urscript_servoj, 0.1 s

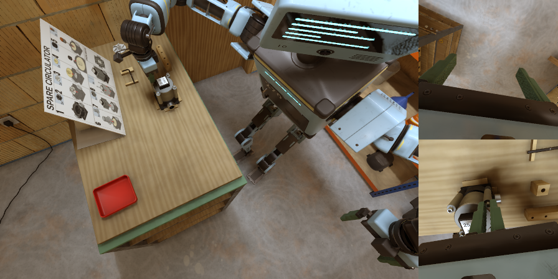R joints 144 65 -109 104 -77 94 42, 475 -381 147, -1 0 -100, -9 -100 0, 9. L joints 59 113 -13 121 118 -98 24, 307 463 232, 0 0 -100, 0 100 0, 110. Torso joints 409. Base. Camera 646 215 838, -26 -32 -91, -81 59 3
servoj([2.5134, 1.1358, -1.8994, 1.8068, -1.3469, 1.6406, 0.7350]) # right
rq_move(234) # right
servoj([1.0341, 1.9793, -0.2202, 2.1102, 2.0665, -1.7081, 0.4120]) # left
rq_move(0) # left
set_torso([0.409])
set_base([0.000, 0.000, 0.0000])

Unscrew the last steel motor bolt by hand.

servoj([2.4769, 1.1423, -1.8547, 1.8067, -1.3573, 1.6527, 0.2220]) # right
rq_move(255) # right
servoj([1.0332, 1.9784, -0.2218, 2.1106, 2.0648, -1.7070, 0.4121]) # left
set_base([0.000, 0.000, -0.0003])
